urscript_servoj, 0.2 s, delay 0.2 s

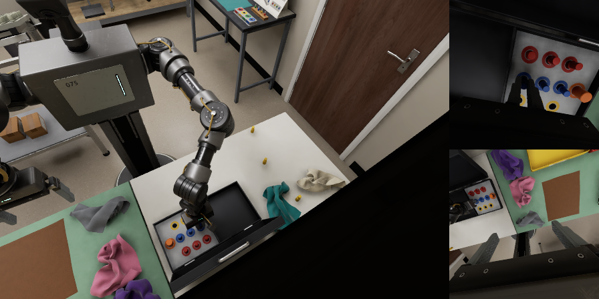R joints 143 8 -132 79 -73 57 148, 547 -175 1303, 0 0 -100, 0 -100 0, 110. L joints 88 14 -111 70 -66 -1 151, 633 162 893, 14 1 -99, 6 -100 0, 13. Torso joints 789. Base. Camera 880 98 1835, -47 28 -84, 45 89 5
servoj([2.5006, 0.1448, -2.3106, 1.3734, -1.2797, 0.9975, 2.5884]) # right
rq_move(0) # right
servoj([1.5442, 0.2392, -1.9295, 1.2135, -1.1532, -0.0186, 2.6331]) # left
rq_move(225) # left
set_torso([0.789])
set_base([0.000, 0.000, 0.0000])

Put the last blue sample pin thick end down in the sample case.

servoj([2.4992, 0.1431, -2.3126, 1.3702, -1.2794, 0.9989, 2.5864]) # right
servoj([1.5317, 0.2349, -1.9325, 1.1982, -1.1436, -0.0223, 2.6246]) # left
rq_move(211) # left
set_base([0.000, 0.000, -0.0002])
